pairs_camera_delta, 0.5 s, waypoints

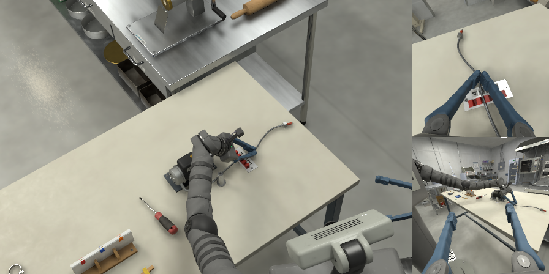R 533 191 1721, -98 0 19, 11 -83 54, 124. L 169 54 2097, 71 12 70, 22 90 -38, 0. Camera 1726, -8 -61 -79

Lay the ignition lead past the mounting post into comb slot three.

R: position x=+0 y=+0 z=+0 | L: position x=-2 y=+2 z=-2 rotation rx=+0.0 ry=+0.4 rz=-0.3 grip=+13
